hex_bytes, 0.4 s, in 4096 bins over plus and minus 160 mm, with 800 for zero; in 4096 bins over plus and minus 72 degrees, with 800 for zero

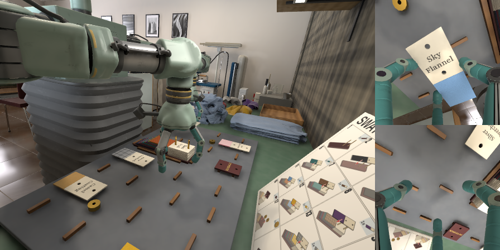R -15 237 406, 0 100 0, 44 0 90, 92, tips 0 -55 147, 47 27 146, -47 27 146. L 12 237 732, 0 100 0, -44 0 -90, 74, tips 0 47 147, 37 -22 146, -39 -22 146. Base. Camera 330, 3 34 94, 100 -8 0

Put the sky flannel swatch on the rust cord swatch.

6173DE8DC80080080058B800800800800800800800800800949C3574F80080080094880080080081C803803800800800800800800
